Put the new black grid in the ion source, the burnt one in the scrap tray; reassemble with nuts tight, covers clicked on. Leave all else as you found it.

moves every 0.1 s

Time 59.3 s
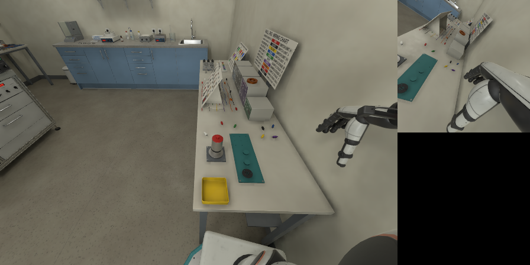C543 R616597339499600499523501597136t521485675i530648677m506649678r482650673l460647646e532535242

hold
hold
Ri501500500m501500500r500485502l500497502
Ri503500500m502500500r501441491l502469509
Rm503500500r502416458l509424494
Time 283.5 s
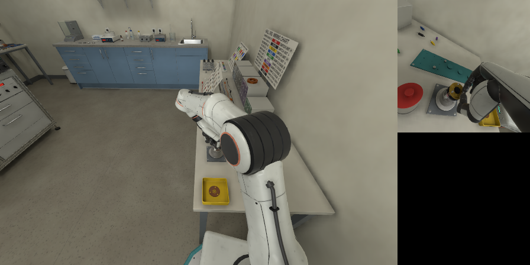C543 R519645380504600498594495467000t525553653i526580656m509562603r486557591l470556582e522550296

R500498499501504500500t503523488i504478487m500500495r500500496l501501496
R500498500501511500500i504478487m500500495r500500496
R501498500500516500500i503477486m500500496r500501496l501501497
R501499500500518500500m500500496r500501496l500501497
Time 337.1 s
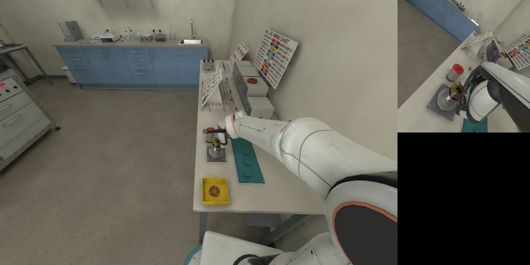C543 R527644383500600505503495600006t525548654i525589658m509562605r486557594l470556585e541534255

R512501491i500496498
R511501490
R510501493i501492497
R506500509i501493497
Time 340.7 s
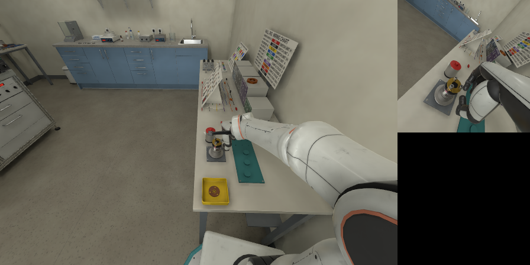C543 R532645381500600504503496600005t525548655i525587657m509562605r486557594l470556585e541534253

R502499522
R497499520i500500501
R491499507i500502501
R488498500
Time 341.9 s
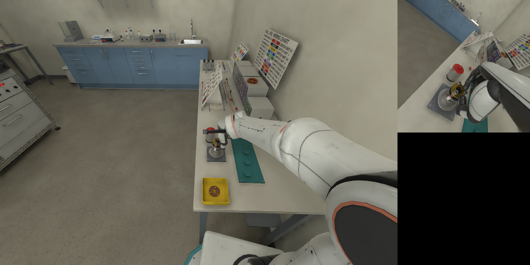C543 R527645383500600505503495600006t525548654i525589657m509562605r486557594l470556585e541534255

R513500491
R511501490i500495498
R509502492i500492498
R506501506
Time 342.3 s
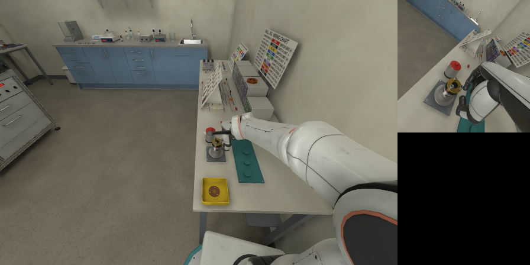C543 R532645381500600504503496600006t524547654i525587657m509562605r486557594l470556585e541534253

R502499522i500496499
R496500521i500501500
R491500507
R489498499
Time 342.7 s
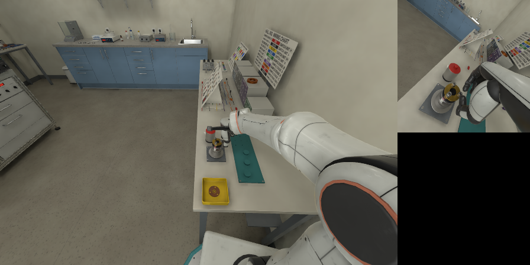C543 R530645387500600503503497600005t524547655i525585656m509562605r486557594l470556585e541534259

R488498500
R489499502t501502500
R490499501
R496499493
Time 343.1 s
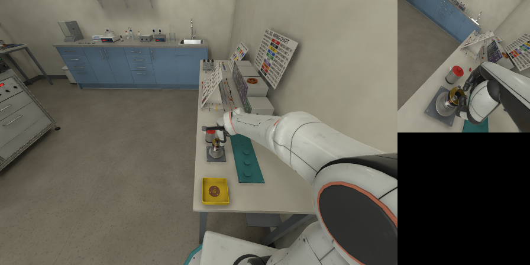C543 R525645388500600504503496600006t524546655i525585656m509562605r486557594l470556585e540534260

R502500483
R508500485
R511499493
R514500495
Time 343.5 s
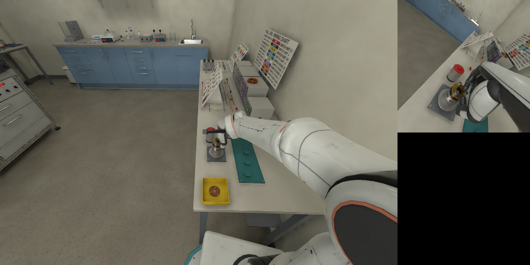C543 R527645383500600505503495600006t525548655i525589657m509562605r486557594l470556585e541534255

R516501491
R513501489i500495499
R509502492i500493498
R506501507i501494498
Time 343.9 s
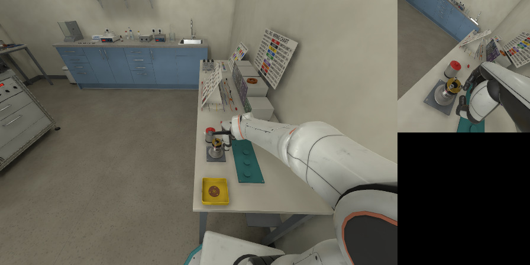C543 R532645381500600504503496600005t525548655i525587657m509562605r486557594l470556585e541534253

R502500523
R496499520i500501500
R491499507
R488498499t500499500
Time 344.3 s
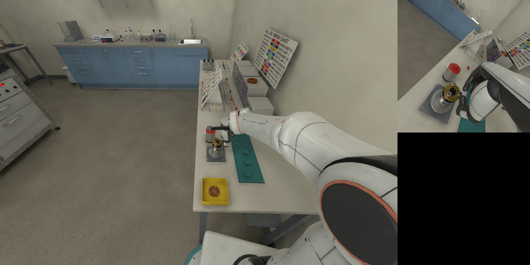C543 R530645387500600504503496600005t524547655i525585656m509562605r486557594l470556585e541534259

R488499500
R492499501
Rt502503499
hold
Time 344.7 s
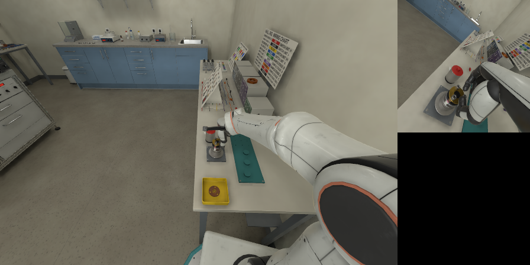C543 R527645388500600504503496600007t524545655i525586656m509562605r486557594l470556585e540534260

hold
R496499500t501504498
R493499499
R497500491
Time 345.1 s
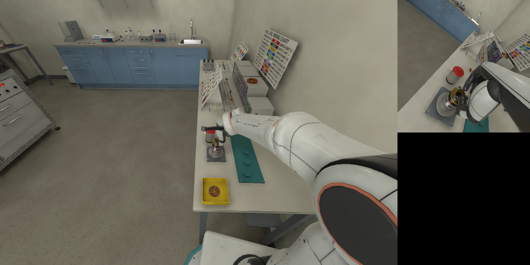C543 R525645387500600504503496600004t525549654i525586656m509562605r486557594l470556585e540534260

R504500483t500501500
R509499486t499499501
R512499494
R513501494i500497499
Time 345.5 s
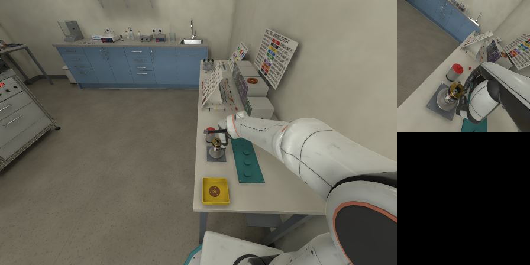C543 R528645383500600505503495600006t525548654i525590657m509562605r486557594l470556585e541534255

R513501491t500499500i500496499
R511501490i500494498
R509501494i501492498
R505500510i501493498
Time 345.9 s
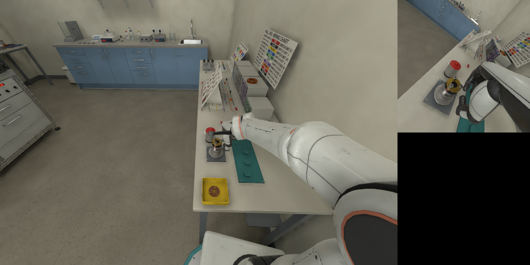C543 R532645382500600504503496600005t525547654i525585656m509562605r486557594l470556585e541534253

R501500523i500497499
R495500518i500501500
R490499505i500502500
R488498499i500502501
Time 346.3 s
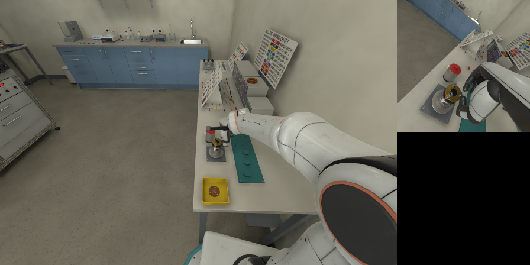C543 R529645387500600504503496600006t524546655i526585656m509562605r486557594l470556585e540534260

R488499500
R489500501
R491499500t501503500
R497499491
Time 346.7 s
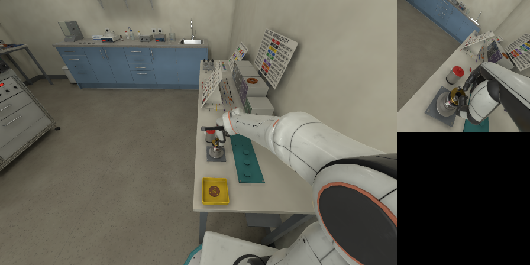C543 R525645387500600504503496600005t525547655i526586657m509562605r486557594l470556585e540534260

R503499483
R509500486t500499500
R512500494t500499500
R514501494
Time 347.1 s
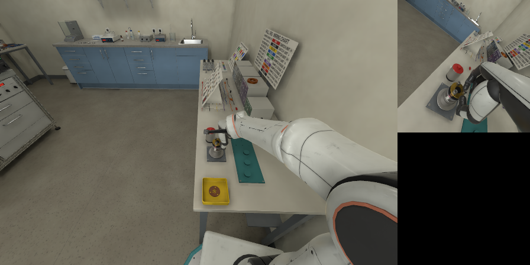C543 R528645383500600505503495600007t525547655i525590658m509562605r486557594l470556585e541534255

R513501491i500496498
R512501490
R509501493499499500500i501492497
R504500505500494500500i501493498
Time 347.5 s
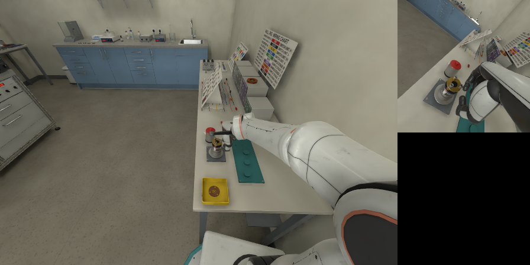C543 R532645381500600504501496600005t524547655i525585656m509562605r486557594l470556585e541534253

R498500516500489499500i500497499
R492501514500487499500i499500500
R488501505500487500500i499502501
R491499500501492501500
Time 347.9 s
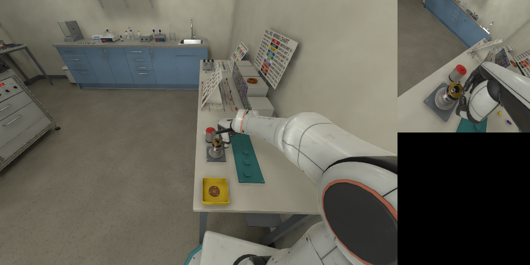C543 R528646386500600504483496598005t525547655i525585656m509562605r486557594l470556585e541534259

hold
Ri500501500
hold
Rt500503500i501497500
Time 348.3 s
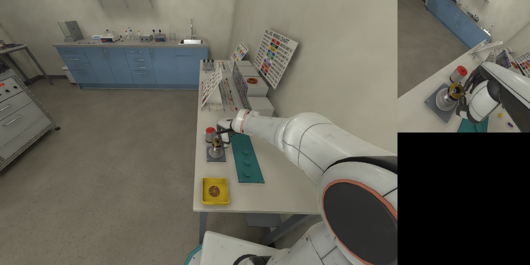C543 R528645386499600504482496598005t525547655i525586657m509562605r486557594l470556585e541534259

Rt500506500i501495500
Ri500495500
Rt500504500i499500500
Rt500502498i500496498r500500499
Rt502512493i503486493m500500497r500500496l500500497
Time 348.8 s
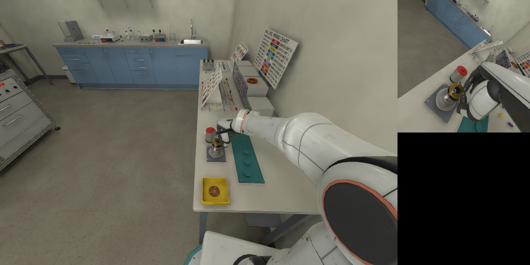C543 R528645386499600504482496598000t524552655i525583657m509562605r486557594l470556585e541534259

Rt503520488i505478487m500499495l501500496
Rt503523487i505477485r500500496
R500499499500501500500t503524487i505477486m500500495r500500496l501501496
R501499499500505500500m500500495r500500496
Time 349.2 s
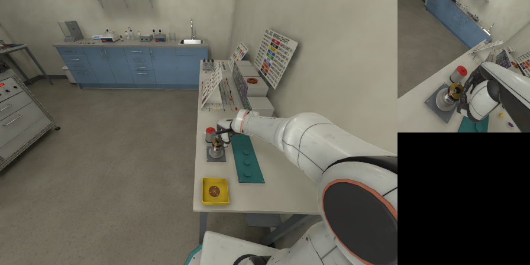C543 R528646386499600504483496598000t525553654i526581656m509561600r486557589l470556580e541534259

R500499498500510500500t503522488i505478487r500501496l501501497
R500499498500513500500t503518491i504482490m500500496r500501496l500501497
R500499498500513500500t503515492i504483491m500500496r500501496l500501497
R501499498500513500500t504518491i504481489m500500496r500501496l500501497
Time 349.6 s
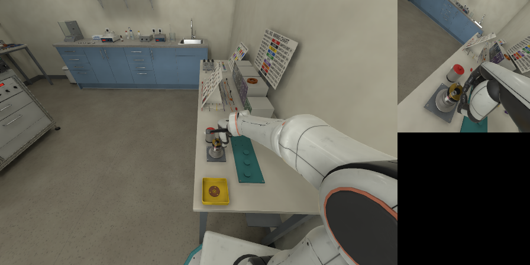C543 R528646385500600504500496600000t524553654i527581657m509561594r486558584l470558576e541534258

R500499498500515500500t504521489i503478487m500501496r500501496l500501497
R499499498499517500500t504523487i501477485
R501499498500514500500m500502498r499502498l500501498
Rt507523487
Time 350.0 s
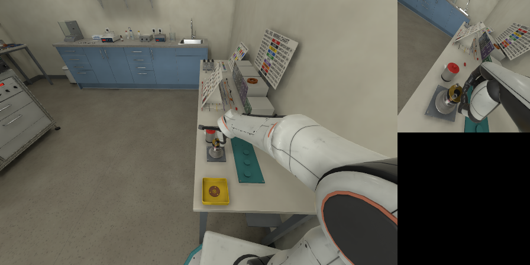C543 R528645385500600505522495597000t522553654i526581657m509563590r486559580l469559573e540534258

Rr499502499
hold
hold
R501499499
hold
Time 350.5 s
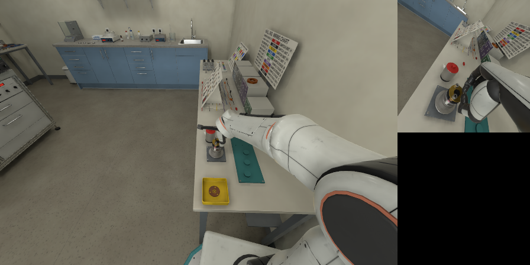C543 R528646385501600504523495597000t522553654i526581657m509563589r485561579l469559572e540534259

hold
hold
Rt507522488i505478486
Rt503511495i502489494
Rt500499500i500499500
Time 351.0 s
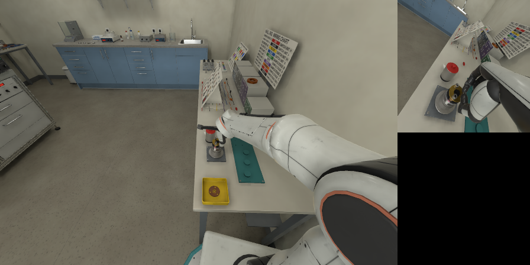C543 R528645385501600504523495597000t522553654i526581657m509563589r485561579l469559572e540534259

Ri500501500
Rt500498500i500502500
Rt500498500i500502500
Rt500497500i499503500r501500500l499500500
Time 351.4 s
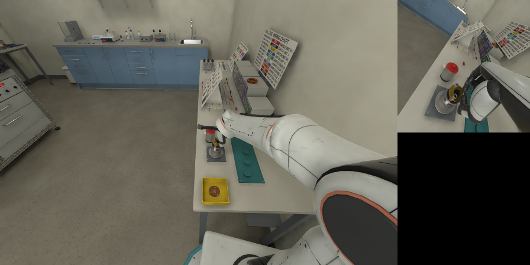C543 R528645385501600504523495597002t521550654i526584657m509563589r485561579l469559572e540534259

Rt500497499i499503499
hold
Rt501499500m500499506r500497504l501497503
Rt502499501m500499508r500497509l501499504
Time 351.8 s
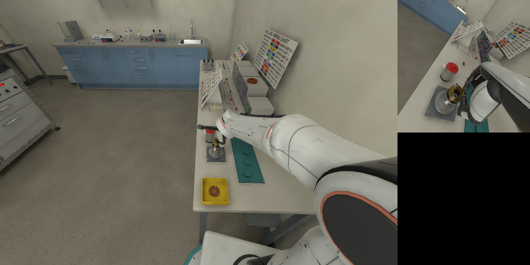C543 R528645385501600504523495597005t522548654i525586656m509563593r486559582l468557574e540534259

R501499499500495500500m500500508r499497509l502498508
R501499499499488500500t502500500m499500509r499499504l501499504
R501499499500485500500t501500500m499500503r500500503l502497505
R501499500500485500500m500500503r500500503l501498504
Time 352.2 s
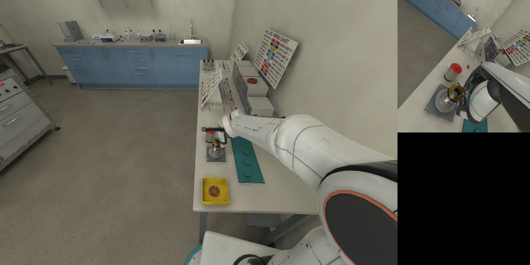C543 R528646385501600504506496600006t524547654i525587656m509562601r486557589l470555580e540534258

R502499500500486500500i500499500m500500503r500501504l501500505
R502499500500487500500r500500503l500500502
R501499500501487501500m500500503r500500502l500501502
R501499500501488501500m500500502
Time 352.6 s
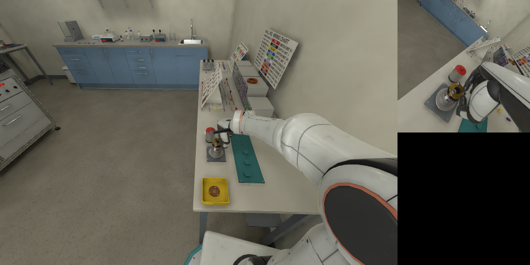C543 R528645386500600504486496599006t524547655i525586657m509562604r486557593l470555584e541534259

hold
R500499499500498501500
hold
hold
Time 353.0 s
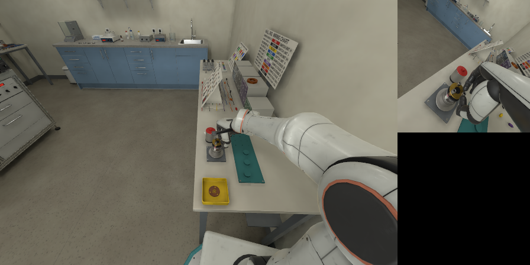C543 R528645386499600504482496598006t524547655i525586657m509562605r486557593l470556585e541534259

R500500499500500500500t500503500i500497500
Rt501505500i501495500
hold
R501499499t500504500i500495500
Rt500499500i500499500
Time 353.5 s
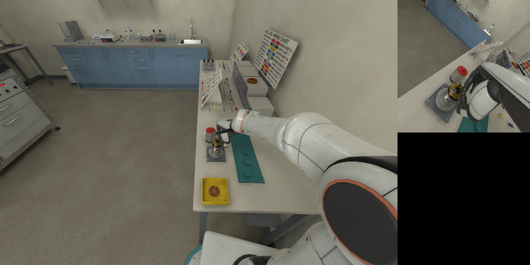C543 R528645386499600504482496598000t524552655i525582657m509562605r486557593l470556585e541534259

Rt501508496i502490495m500500498r500500498l501500498
Rt502517490i504482489m500499495r500500496l501500496
Rt503523487i505477485r500500496
R500499499500501500500m500500495r500500496l501501496
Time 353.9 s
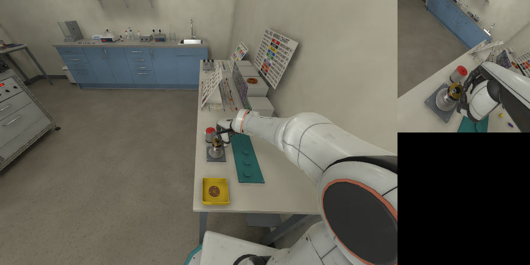C543 R528646386499600504482496598000t524553653i527580656m509561600r486557590l470556581e541534259

R500499498500506500500t503523488i503477486m500500495r500500496l501501496
R501499498500511500500t504521489i505478487r500501496
R501499498500513500500t504517492i504482490m500500496r500501496l500501497
R501499498500514500500t504516492i503483490m500500496r500501496l500501497
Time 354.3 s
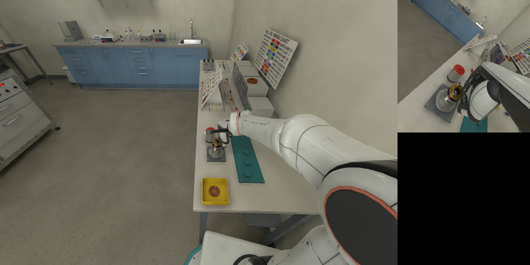C543 R528646385500600504498496600000t523553654i526581657m509561595r486558585l470557577e541534258

R501499498500514500500t504518491i504481489m500500496r499501496l500501497
R501499498499515500500t505521489i505478487m500501496r499501496l500501497
R501499498499517500500t505523487i505476485
R501499498500513500500t506523487m500502498r500502498l500501498
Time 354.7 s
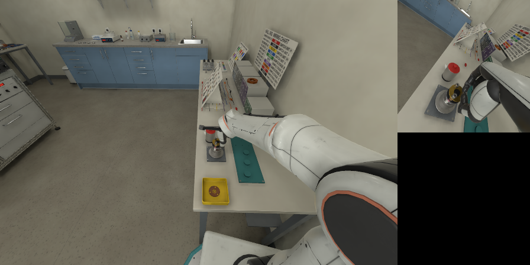C543 R528645385501600504521496598000t522553654i526581657m509562590r486558580l469559573e540534258

Rm500502498
Rr500502499l500501499
hold
R501499498500501500500t506522488i504477486r499501499
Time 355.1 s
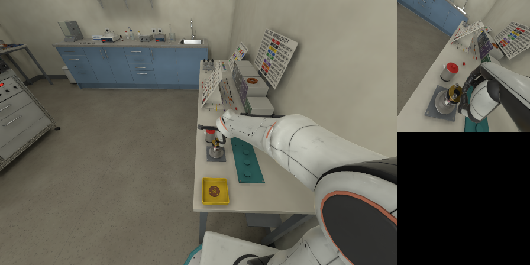C543 R528645385501600504523495597000t522553654i526581657m509564589r486560579l469560572e540534258

Rt503511495i502488494
Rt500499500i500499500r500499500
Ri500501500
Rt500498500i500502500
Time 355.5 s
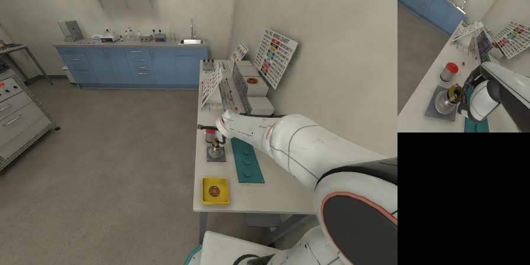C543 R528645385501600505524495597000t522552654i526582657m509564589r486559579l469560572e540534258

Rt500498500i500502500
Rt500497500i500503500
Rt500497500i499503500
Ri499503499
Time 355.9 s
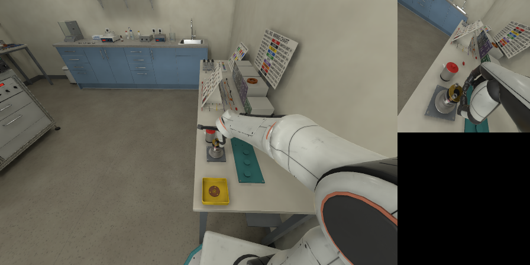C543 R528645385501600504524496597005t522549654i526586657m509564589r486559579l469560572e540534258

R501499500t501499500m500499504r500499503l501498503
Ri500500499m500499508r500499505l500498504
R501499499500495500500t502499500i500499500m500499508r500499505l501497508
R501500499500487500500m500500509r500499509l500499505
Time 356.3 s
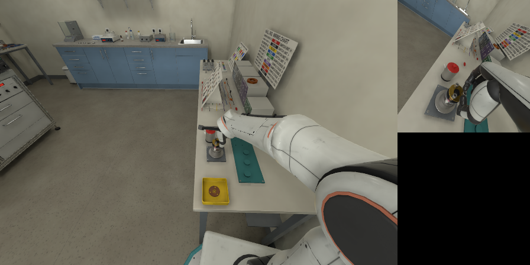C543 R528646385501600504518496598005t524548654i526586656m509563597r486558585l469557578e540534258

R501499499500484500500m500500508r500499507
R501499500500485500500m500499507r500499506l501500502
R501499500500487500500r500500503l501500502
R501499500500487500500r500500503l501500502
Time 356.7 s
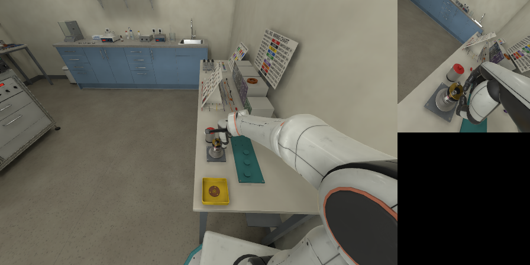C543 R528646385501600504496496600005t524548654i526586657m509562605r486557592l470557581e541534258

R501499500500487501500l500500502
R501499500501488501500m499500501l500500502
R501499500501493501500
Rl501499501
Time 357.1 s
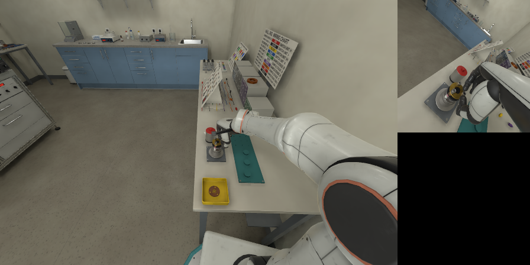C543 R528645386499600505482495598005t524548654i526586657m508561605r486557594l469557583e541534259

R500499499l501499501
Ri499500500
Rt500503501i500497500l500500501
Rt500505501i500495500
hold
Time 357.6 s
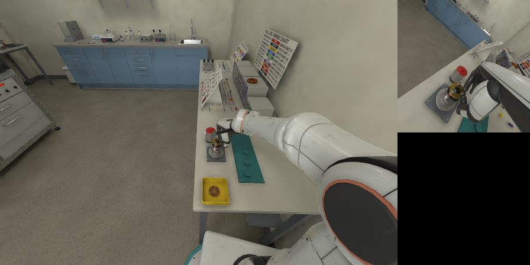C543 R528645386499600504482495598000t524551655i526583657m508561605r486557594l470556585e541534259

Rt500504500i500495500
Rt500499499i500499499
Rt502508495i502490495m500501498r500500497l500500498
Rt503518490i504482489m501500495r500500496l501500496
Rt504524487i505477486r500500496l501501496
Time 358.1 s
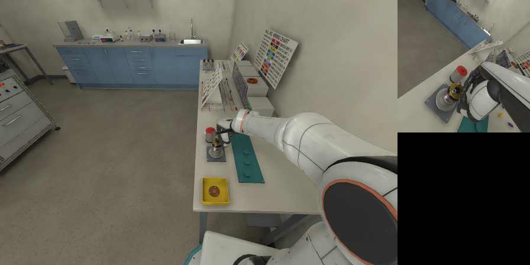C543 R528646386499600504482496598000t525553654i528580656m509562602r486557591l470556582e541534259

R500499499500501500500m500500495r500500496l501501496
R500499499500506500500i503477486m500500495r500500496l501501496
R501499498500511500500t504524487r500500496
R501499498500513500500m500500496r500501496l500501497
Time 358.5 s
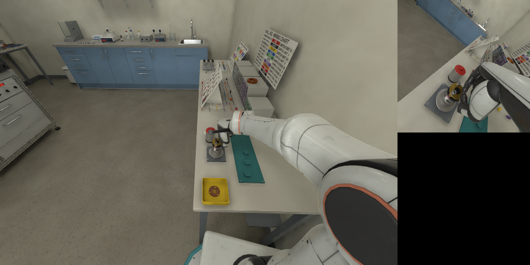C543 R528645386499600504494496600000t523553654i526581656m509562596r486557586l470557577e541534259

R500499498500513500500m500500496r499501496l500501497
R500499498500513500500
R501500498500515500500m500501496r499501496l500501497
R501500498500517500500
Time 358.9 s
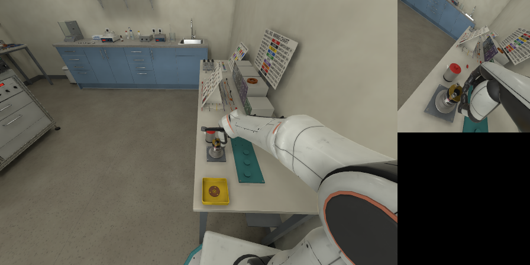C543 R528645385500600505515495599000t522554654i526581657m509562591r486558582l469559574e540534258

R501499498500513500500
R501499498499506499500i505476485m500502498r500502499l500501499
hold
hold
